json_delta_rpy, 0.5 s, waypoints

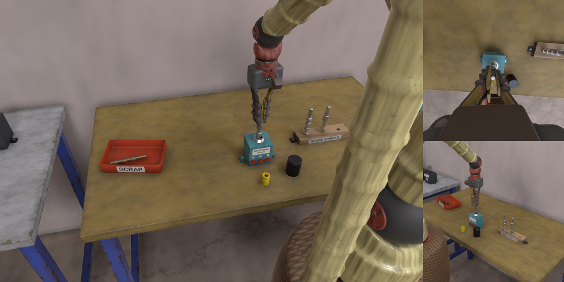R 547 7 997, -2 0 -100, 1 -100 0, 9. Camera -191 394 1610, 72 -22 -65, -30 -95 -2

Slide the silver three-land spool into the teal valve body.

{"arm": {"position": {"x": 0.2, "y": 0.4, "z": -47.9}, "rotation": {"roll": 0.1, "pitch": -0.3, "yaw": 0.0}, "grip": 0.00}}
